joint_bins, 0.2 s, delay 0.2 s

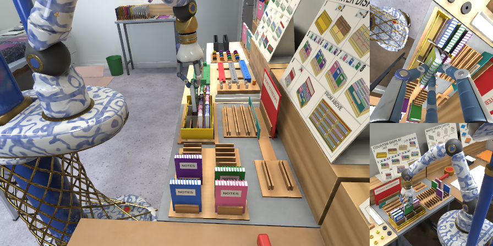R joints 11 29 41 113 -29 45 49, 459 159 163, 6 0 -100, 100 -3 6, 19, tips 0 -16 149, 16 10 148, -15 10 147. Torso joints 575. Base. Camera 498 -624 507, -9 83 -55, 100 6 -6

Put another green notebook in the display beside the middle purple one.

126 130 125 130 125 124 131 8 128 128 128 128 128 128 128 128 128 128 128 128 128
